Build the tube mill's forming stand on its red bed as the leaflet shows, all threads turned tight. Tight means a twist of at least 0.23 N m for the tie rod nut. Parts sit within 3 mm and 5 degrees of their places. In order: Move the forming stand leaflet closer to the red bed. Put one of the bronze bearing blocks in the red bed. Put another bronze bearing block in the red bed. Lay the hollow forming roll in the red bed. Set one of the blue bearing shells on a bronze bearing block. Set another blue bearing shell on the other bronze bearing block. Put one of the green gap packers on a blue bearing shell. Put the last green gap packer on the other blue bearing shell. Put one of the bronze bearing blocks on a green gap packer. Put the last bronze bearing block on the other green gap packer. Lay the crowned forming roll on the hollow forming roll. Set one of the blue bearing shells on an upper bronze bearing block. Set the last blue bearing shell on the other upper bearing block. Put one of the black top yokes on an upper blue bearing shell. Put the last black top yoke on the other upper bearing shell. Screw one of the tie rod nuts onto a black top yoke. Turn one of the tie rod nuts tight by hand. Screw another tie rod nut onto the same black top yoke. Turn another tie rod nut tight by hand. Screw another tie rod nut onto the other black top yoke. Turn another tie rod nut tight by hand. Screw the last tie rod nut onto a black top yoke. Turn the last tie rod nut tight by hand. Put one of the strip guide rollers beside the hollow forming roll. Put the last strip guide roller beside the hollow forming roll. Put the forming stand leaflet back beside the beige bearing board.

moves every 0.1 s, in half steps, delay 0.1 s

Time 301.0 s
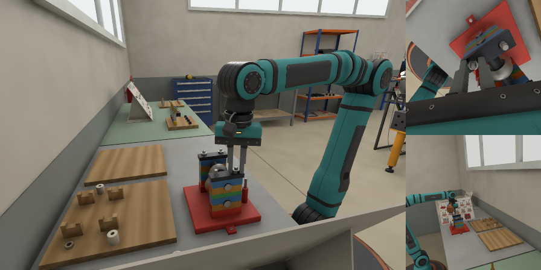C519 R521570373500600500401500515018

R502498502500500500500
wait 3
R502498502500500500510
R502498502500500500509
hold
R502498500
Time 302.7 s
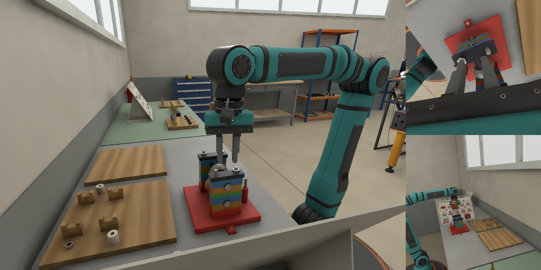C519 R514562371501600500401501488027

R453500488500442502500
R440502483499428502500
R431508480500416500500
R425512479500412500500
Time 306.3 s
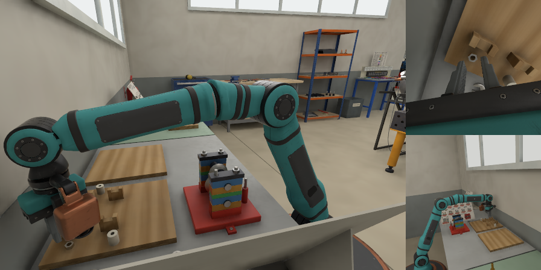C519 R420596345500600500557500582027

R500534500
R501528502
R501522502
hold
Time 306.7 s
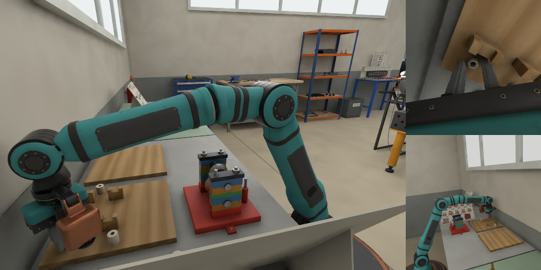C519 R419602345500600500557500582027

R501504502
hold
hold
R503498500500498500473
hold
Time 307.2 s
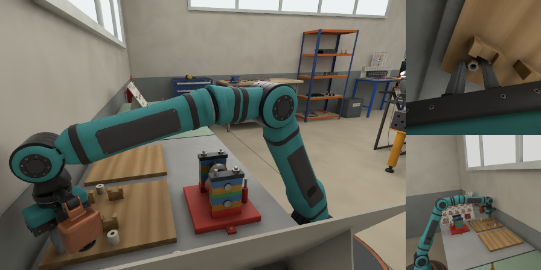C519 R419603345500600500557500582027

hold
R501496502
R502486503
R505468504
R522450507500498500500
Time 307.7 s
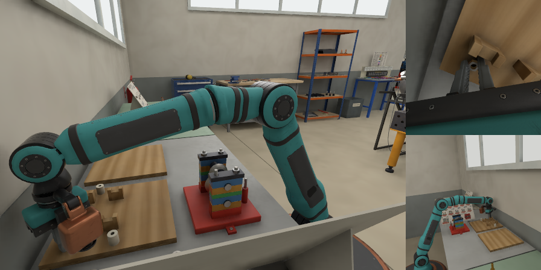C519 R419603345500600500556500583016

R548440513500492500500
R575440521500486500500
R595444528500484500500
R607448532500482500500
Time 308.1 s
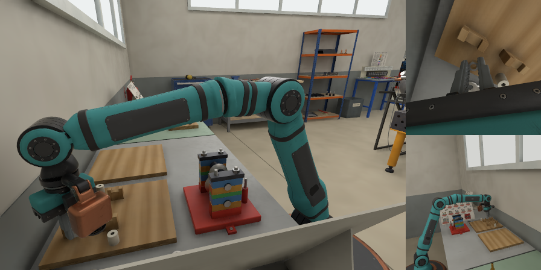C519 R426594346500600500553500585016

R613452534502480499500
R614452533502480499500
R614454534501480497500
R614454535499480498500
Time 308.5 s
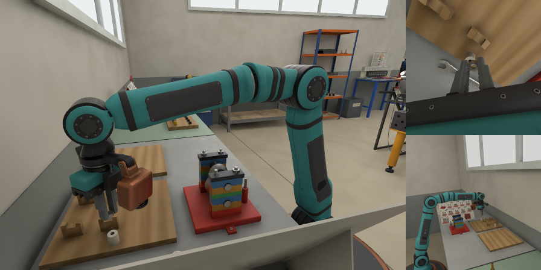C519 R445586352499600500542500591016

R615454533499480498500
R614452532500480500500
R614452533500480500500
R614454534500480500500
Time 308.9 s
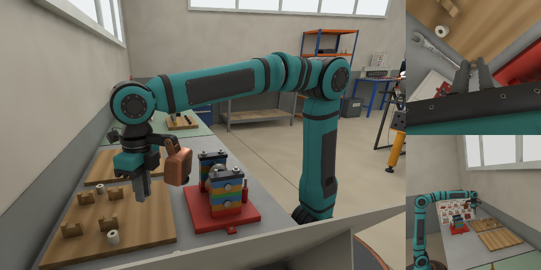C519 R465578358500600500531500595016

R614454534499480498500
R614454533501480498500
R612454532502480498500
R608460530500482500500
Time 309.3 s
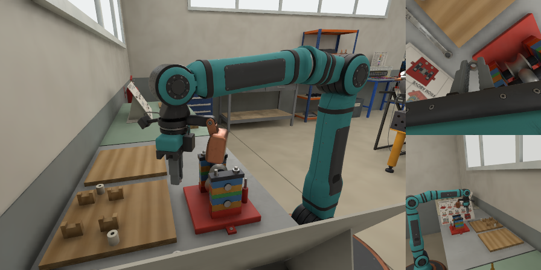C519 R486570364500600500519500598016

R600468529500484500500
R582480524500486500500
R556498516
R531508509500494498500
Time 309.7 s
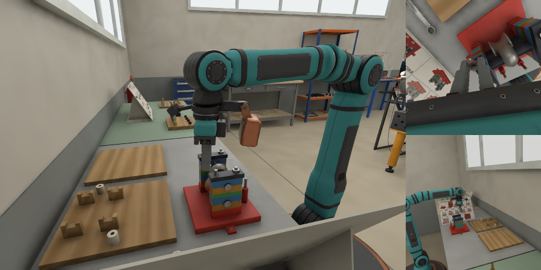C519 R503564369499600500508500600016

R514508505
hold
hold
hold
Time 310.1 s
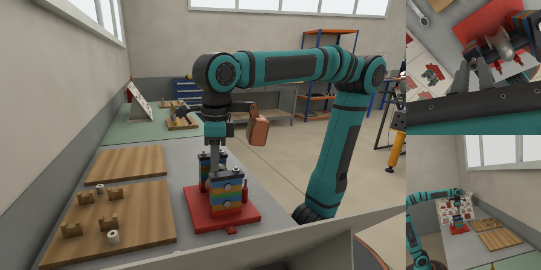C519 R507565370500600500505500600016

R500502500
R500506502
R500510502
R502510502
R502512500
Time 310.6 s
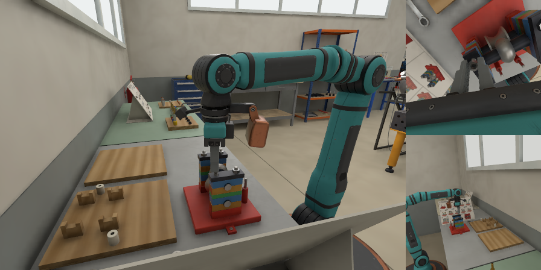C519 R507567370500600500506500600016

R500514500500508500500
R500510502500546502500
R502502504500590502500
R501500504500622502500
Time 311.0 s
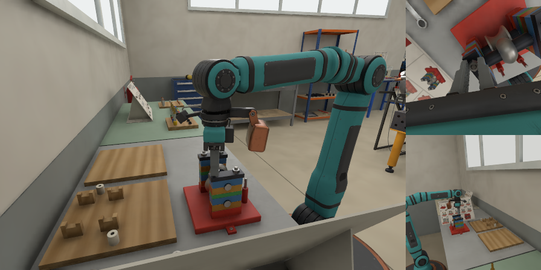C519 R507569370500600500514500599016

R501500504500632500500
R502500504500634500500
R503500503501634502500
R503500502500634503500
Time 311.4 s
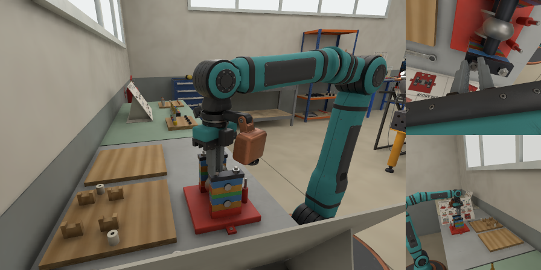C519 R507569370501600500579500561016

R504500502499634502500
R504500501500634502500
R504500500500634502500
R502500500500634502500
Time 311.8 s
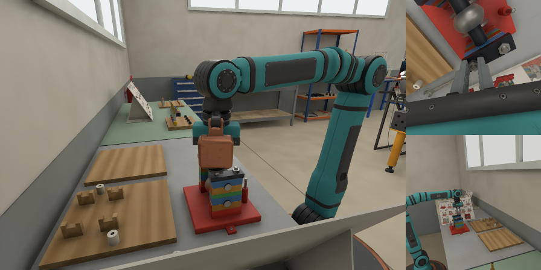C519 R508569370501600500599500483016

R502500499501636502500
R502500499501636502500
R501500499501634501500
R501500498501634503500
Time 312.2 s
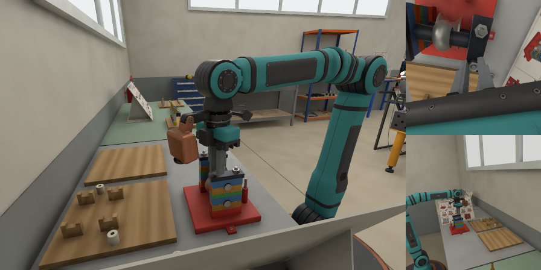C519 R508569370501600500554500416016

R501500498501634503500
R500500498502634502500
R498500498500634500500
R498500499501634502500
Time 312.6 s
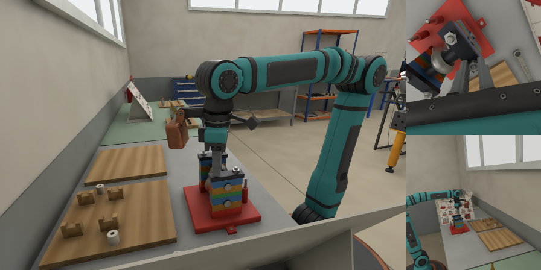C519 R508569369500600500474500403016

R497500499501636502500
R497500500501636502500
R497500500500634500500
R497500501500634500500
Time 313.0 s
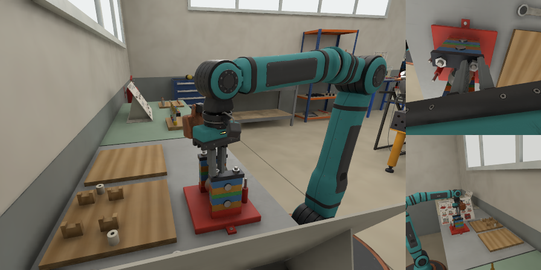C519 R508569369500600500411500454016

R498500501500634500500
R498500502500632500500
R498498502500598502500
hold
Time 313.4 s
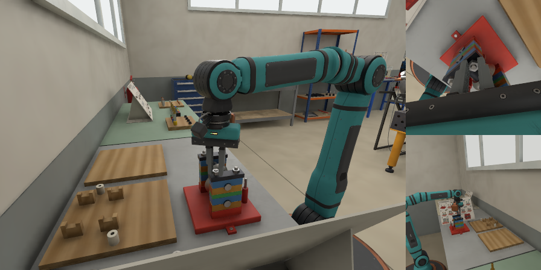C519 R507569369500600500406500534016

hold
R499498503500504500500
hold
hold
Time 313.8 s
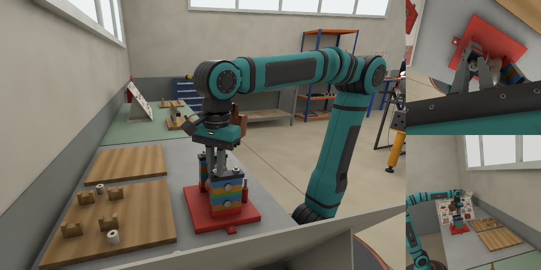C519 R507569369500600500416500555016

R501498502
hold
hold
hold
R501498502500500500500
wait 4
R501498502500500500510
R501498502500500500509
